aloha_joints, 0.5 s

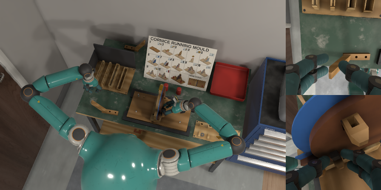R joints 82 86 -64 123 121 -46 64, 420 -126 111, 0 69 -72, 93 -27 -26, 22, tips 0 -14 144, 12 20 145, -12 30 147. L joints 122 98 -87 125 -72 86 -37, 396 303 177, 0 0 -100, 2 -100 0, 16, tips 0 17 146, 12 -16 147, -12 -16 147. Torso joints 412. Base. Camera -263 -248 1718, 41 15 -90, 28 -96 -3
[2.123, 1.713, -1.525, 2.185, -1.251, 1.508, -0.642, 0.12, 0.000, 0.017, 0.146, 0.012, -0.016, 0.147, -0.012, -0.016, 0.147, 1.435, 1.509, -1.114, 2.141, 2.108, -0.805, 1.109, 0.17, 0.000, -0.014, 0.144, 0.012, 0.020, 0.145, -0.012, 0.030, 0.147, 0.412, 0.000, 0.000, 0.000]

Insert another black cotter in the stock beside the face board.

[2.123, 1.714, -1.525, 2.185, -1.251, 1.508, -0.642, 0.12, 0.000, 0.016, 0.146, 0.012, -0.016, 0.147, -0.012, -0.015, 0.146, 1.436, 1.508, -1.114, 2.142, 2.107, -0.805, 1.111, 0.24, 0.000, -0.023, 0.147, 0.012, 0.019, 0.145, -0.012, 0.030, 0.147, 0.412, 0.000, 0.000, 0.000]
